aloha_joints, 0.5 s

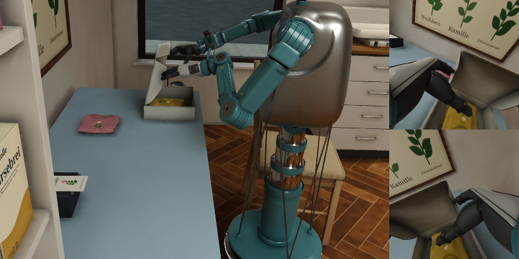R joints 71 55 -89 104 9 -19 141, 573 -141 202, 25 85 -47, 96 -29 0, 96, tips 15 -12 123, 21 97 127, 4 106 126. L joints 33 15 -57 117 -28 -86 132, 515 34 201, 71 -52 -47, -59 -80 0, 96, tips 15 12 123, 21 -99 126, 4 -106 126. Torso joints 356. Base. Camera 32 1519 710, 23 -87 -44, -96 -27 5
[0.567, 0.259, -1.000, 2.044, -0.497, -1.501, 2.301, 1.00, 0.015, 0.012, 0.123, 0.021, -0.099, 0.126, 0.004, -0.106, 0.126, 1.247, 0.967, -1.550, 1.816, 0.160, -0.327, 2.460, 1.00, 0.015, -0.012, 0.123, 0.021, 0.097, 0.127, 0.004, 0.106, 0.126, 0.356, 0.000, 0.000, 0.000]

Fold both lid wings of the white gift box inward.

[0.519, 0.257, -1.034, 2.058, -0.553, -1.503, 2.322, 1.00, 0.015, 0.012, 0.123, 0.021, -0.100, 0.125, 0.004, -0.106, 0.126, 1.153, 1.004, -1.493, 1.859, 0.088, -0.326, 2.478, 1.00, 0.015, -0.013, 0.123, 0.021, 0.100, 0.126, 0.004, 0.107, 0.126, 0.356, 0.000, 0.000, 0.000]
